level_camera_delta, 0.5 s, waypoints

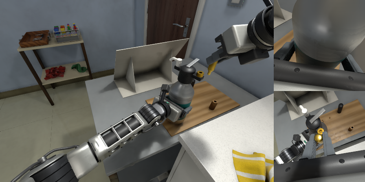R 218 168 337, -14 75 64, 98 0 21, 16. L 185 410 410, 70 34 63, 67 0 -74, 93. Base. Head -15 40. Camera 1308, 0 64 77, 100 0 0

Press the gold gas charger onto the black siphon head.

R492510532500497500484 L500501500500500500490 B500500500 E499500
